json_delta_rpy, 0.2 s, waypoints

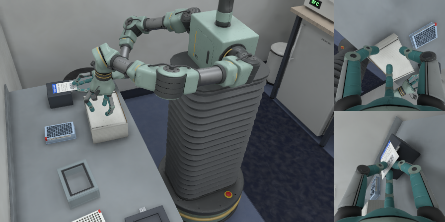R 627 -302 894, 98 -7 -17, -17 2 -98, 13, tips 0 -14 146, 13 7 147, -13 8 146. L 576 55 1018, 14 -1 -99, 99 -7 14, 53, tips 0 34 146, 30 -17 146, -30 -17 146. Base. Camera 737 1014 1842, -32 -68 -66, -92 39 4

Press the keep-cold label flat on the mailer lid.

{"right": {"position": {"x": -0.2, "y": -0.1, "z": 0.1}, "grip": 0.04, "thumb": {"thumb_x": 0.0, "thumb_y": 4.7, "thumb_z": 0.0}, "index": {"index_x": -4.0, "index_y": -2.0, "index_z": 0.0}, "middle": {"middle_x": 4.0, "middle_y": -2.0, "middle_z": 0.0}}, "left": {"position": {"x": -0.1, "y": 0.0, "z": 0.0}, "thumb": {"thumb_x": 0.0, "thumb_y": -0.2, "thumb_z": -0.1}, "index": {"index_x": 0.0, "index_y": -0.1, "index_z": -0.3}, "middle": {"middle_x": -0.2, "middle_y": 0.0, "middle_z": -0.1}}, "base": {"forward": -0.1, "left": 0.0, "turn_left": 0.0}}
